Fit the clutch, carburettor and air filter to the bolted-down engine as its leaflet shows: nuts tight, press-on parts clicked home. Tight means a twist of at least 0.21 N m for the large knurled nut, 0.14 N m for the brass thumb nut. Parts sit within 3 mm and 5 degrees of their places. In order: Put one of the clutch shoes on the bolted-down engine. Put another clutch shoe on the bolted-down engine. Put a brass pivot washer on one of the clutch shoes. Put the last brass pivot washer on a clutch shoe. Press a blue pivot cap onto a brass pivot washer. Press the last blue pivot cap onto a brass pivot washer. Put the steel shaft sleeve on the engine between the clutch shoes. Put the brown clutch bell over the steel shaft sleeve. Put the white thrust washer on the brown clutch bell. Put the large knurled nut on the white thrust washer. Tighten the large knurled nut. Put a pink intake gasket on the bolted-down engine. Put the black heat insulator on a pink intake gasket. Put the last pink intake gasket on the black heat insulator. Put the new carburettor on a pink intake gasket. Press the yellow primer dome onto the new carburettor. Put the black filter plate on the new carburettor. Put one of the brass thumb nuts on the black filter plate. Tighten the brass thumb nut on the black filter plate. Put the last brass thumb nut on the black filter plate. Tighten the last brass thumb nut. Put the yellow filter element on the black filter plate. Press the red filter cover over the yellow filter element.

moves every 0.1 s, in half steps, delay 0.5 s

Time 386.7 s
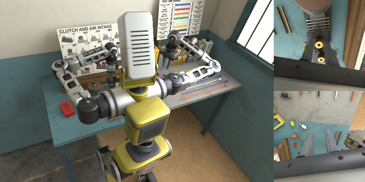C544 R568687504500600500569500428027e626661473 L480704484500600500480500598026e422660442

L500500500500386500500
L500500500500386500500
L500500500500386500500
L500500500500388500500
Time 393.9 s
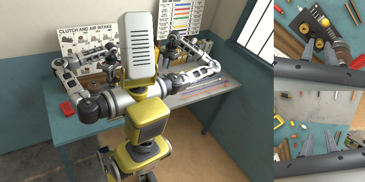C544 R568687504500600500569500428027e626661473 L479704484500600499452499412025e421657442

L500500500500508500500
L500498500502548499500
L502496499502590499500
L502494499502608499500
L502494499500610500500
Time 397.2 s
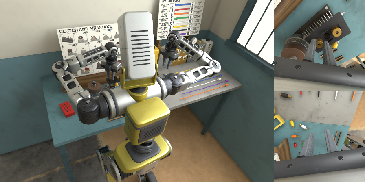C544 R568687504500600500569500428027e626661473 L480704484501600500590500456018e422662442

R471476518502520499532 L474464477500478500500e473450475
R448494536503536496500 L447464454500456500500e450470455
R428518554502550495500 L423476432498436501500e431488433
R420532569502556495500 L412484422498428501500
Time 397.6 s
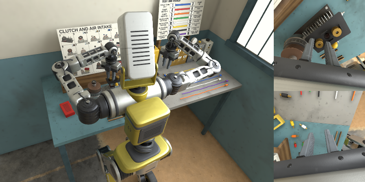C544 R568687504500600500569500428027e626661473 L480704484501600500590500456027e422662442

R426536577504558494500 L411486420500424500500
R431538584504560494500 L410486419500422500500
R435538586502560495500e418498555 L408488418497422499500
R436538588501558493500e414488548 L408488420497424499500
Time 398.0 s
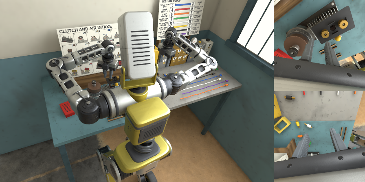C544 R563684507500600501561500421050e621660481 L475699480500600501595500468027e415655436

R438536589501558493500e411484540 L410488419498424501500
R439540587502558495500e403500538 L410488419498422501500
R443544580502554495500e403508529 L408486420500422500500
R456558561500542496500 L408486420500422500500
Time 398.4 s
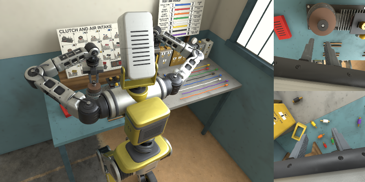C544 R547691522506600501522499403059e604659496 L457695463500600501598500522027e399655415

R472568540501526497500 L408486418498424501500
R488578521502512499500 L411486420498426501500
R497580508 L416488425498428501500
R501572502 L429490439498440501500
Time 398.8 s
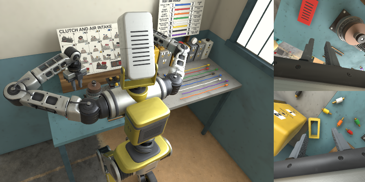C544 R531701544511599496472499404059e584658506 L434692443500600500563500577027e391656388

R503558501 L447494454498456501500
R503534501 L472496474498478501500
L489498492500494500500
hold
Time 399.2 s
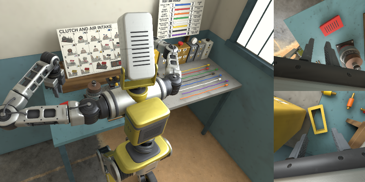C544 R524715553513599493452500413059e570663509 L415689425500600501511499599027e393660361

R500500500
hold
hold
R498518501
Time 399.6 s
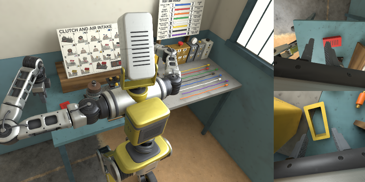C544 R524727553513599493452500413059e570668508 L403687414500600500477500597027e398662349

R498536501
R498544501
R498540501
R498524501
hold
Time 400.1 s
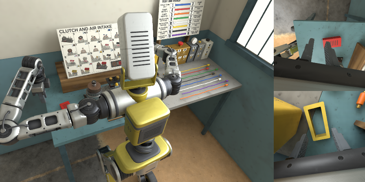C544 R524727553512599493452500412059e571668508 L403687414500600500477500597027e398662349

R500500500
R500500500501500502460
R500500500500502500460
R500500500500500500460
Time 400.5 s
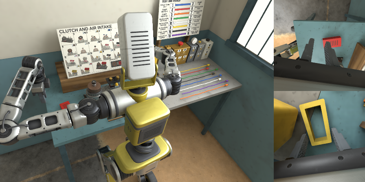C544 R524735554512599493452500413059e569672508 L403687415500600500477500597027e398662349

R499500498500500500490
R500498500500500500490
R500498500500500500490
hold
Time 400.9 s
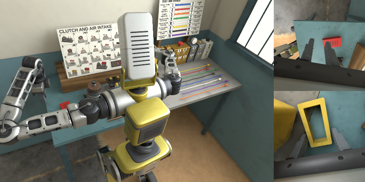C544 R524737554512599494452500412050e569673508 L403687415500600500477500597027e398662349

hold
hold
hold
R498476492
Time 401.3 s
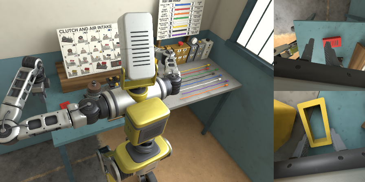C544 R524737554512599493451500413049e569673508 L403687415500600500477500597027e398662349

R501450479
R515434453
R533430429
R544430415
R545432408
R540432403497498499500
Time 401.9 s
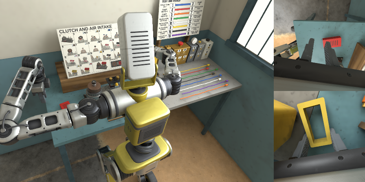C544 R523733552512599494451500413049e570672508 L403687415500600500477500597027e398662349

R529434402497492499500
R495442405497482499500
R457450410497470499500
R422464420497460499500e439462525
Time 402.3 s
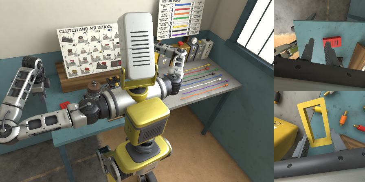C544 R531718537512599495451501413049e585666505 L403687415500600500477500597027e398662349

R403478431497454499500e414454530
R394484440500452500500e399452526
R391486443500452500500e387462518
R391484443500452500500e385472510
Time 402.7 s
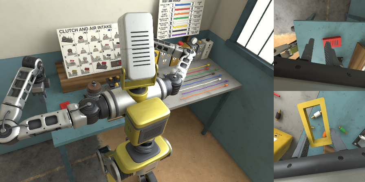C544 R533705516512599495460501408049e596662501 L403687414500600500477500597027e398662349

R393484443498454501500e387476501
R396486443499454503500e390466488
R400492448501456502500e395470479
R423506459501466502500
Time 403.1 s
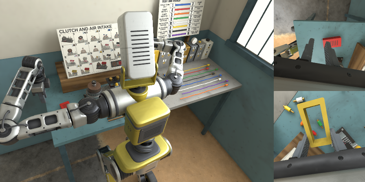C544 R512699501514599500494501400049e579653506 L403687415500600500477500597027e398661348

R450520473498478501500
R477518489498490501500
hold
R500500500
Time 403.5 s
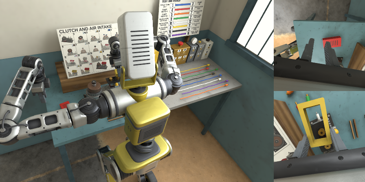C544 R489696488514599505529500404049e554646506 L403687415500600500477500597027e398661349

hold
hold
hold
R501500502
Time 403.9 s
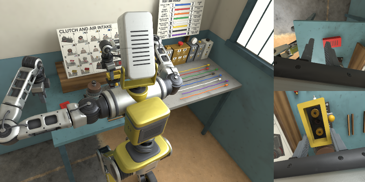C544 R479699483513599506543500410049e541646503 L403687415500600500477500597027e398662349

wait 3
R498502501
R497506499502498499500
R499508498
R499508498
R500510500
R500510500
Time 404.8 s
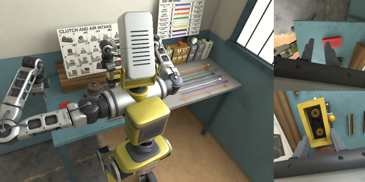C544 R479699484513599506542500409049e541646504 L403687415500600500477500597027e398661349

R500510500
R500510500
R502510499
R500510500
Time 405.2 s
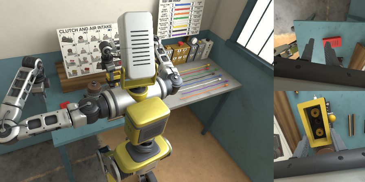C544 R479701483513599507543501410049e540646503 L403687415500600500477500597027e398661349

R500510500
R500508500
R500508500
R500508500499500503500
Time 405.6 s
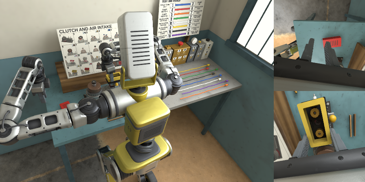C544 R479703483513599507543501410049e540648504 L403687415500600500477500597027e398661349

hold
hold
hold
R500504500498500505500
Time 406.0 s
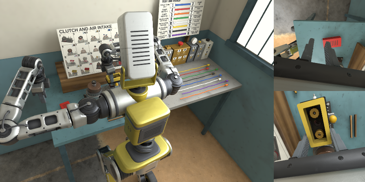C544 R479704483514599507543501410049e540648504 L403687414500600500477500597027e398661349

R500504500497500508500
R501502502496500506500
hold
hold
R500504500
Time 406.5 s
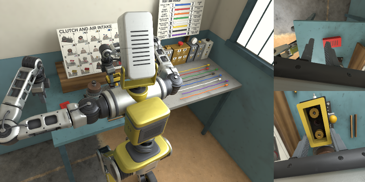C544 R479705483513599507543501410049e540649504 L403687414500600500477500597027e398661349

hold
R500502500
hold
R503500501
R503502501
R501504502
R500504500499500503500
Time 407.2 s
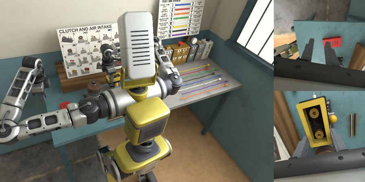C544 R479705483510599506543501410049e541649504 L403687414500600500477500597027e398661349

R500504500
R500506500499500503500
hold
R500506500
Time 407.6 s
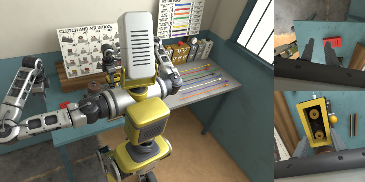C544 R480705484510599506543501410049e542649505 L403687415500600500477500597027e398662349

hold
hold
R500500500500500500500
hold
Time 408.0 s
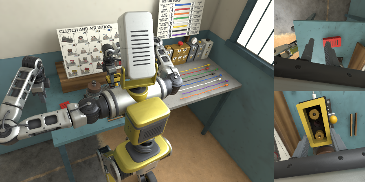C544 R479705484508600505543501410049e543650505 L403687414500600500477500597027e398661349

hold
hold
R500500500500500500514
R500500500500500500509
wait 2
R500492500 L502498504500504500500
R503472501 L508494512500514500500
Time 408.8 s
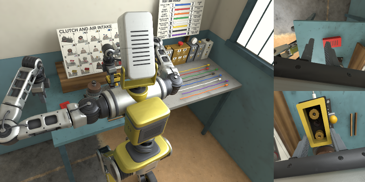C544 R479705483507600505543501410049e543650505 L403687414500600500477500597027e398662349

R515454504 L513502523500528500539
R545444510500496500500 L520534537500548500500
R575450518500492500500 L526564550500562500500
R598468524499490503500 L528578555500566500500
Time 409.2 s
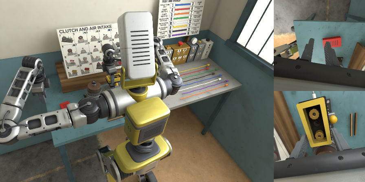C544 R479705483507600505543501410058e543650505 L403687415500600500477500597027e398661349

R610486525497488504500 L528582555500568500500
R612494526496488502500 L530582554501570502500
R612494526498488501500 L530582554501570502500
R612494526498488501500e623516470 L528582553500566500500
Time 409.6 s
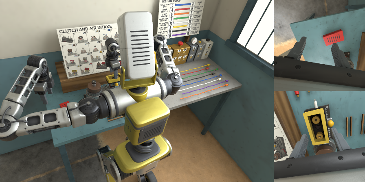C544 R486695485507600505545501411058e548646505 L406692421500600500505500600066e396661353

R614494525496488502500 L523576544502556499500
R613494524496490502500 L516566530502538499500e497512535
R613494524498490501500 L508548516500522500500
R612492526498488501500 L502522508
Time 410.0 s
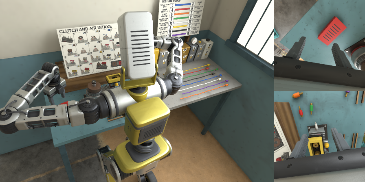C544 R510692491504600504553501415058e573647506 L413710433500600500555500584066e392663363

R612492526496488502500
R610494525496488500500
R600494523497490499500
R577496518498492501500
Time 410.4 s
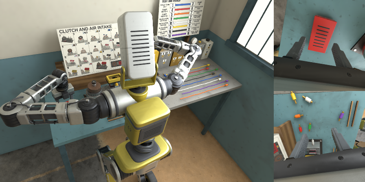C544 R535690496501600503559501420058e601652497 L417726441500600499581500558066e391667374

R553498513500494500500
R526500508
hold
R500500500
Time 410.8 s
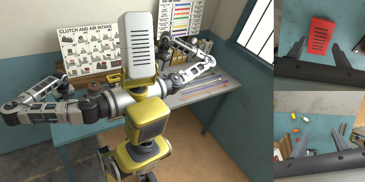C544 R558689502500600500566501425058e620659481 L417727442500600500582500557066e391668376

hold
L500506500
L500524500
L500538500
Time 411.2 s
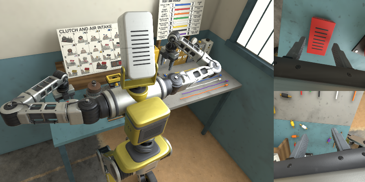C544 R568688504499600500569501428058e627662472 L417727442500600500582500557066e391668375

L500544500
L502536499
L502520499
hold
hold
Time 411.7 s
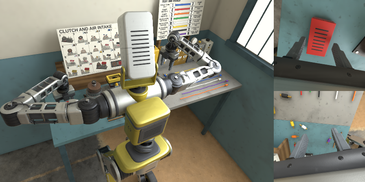C544 R568688504500600500569500428058e626662473 L417729442500600500582500557066e391668376

L500498500502500499460
L500498500502500499460
L500500500500500500460
L500500500500500500490
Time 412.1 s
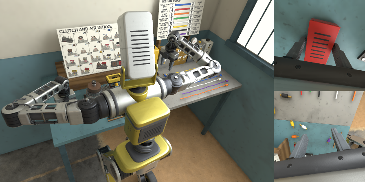C544 R568688504500600500569500428058e626662473 L418737442500600499582500557066e391671376

L500500500500500500490
L500500500500500500490
hold
hold
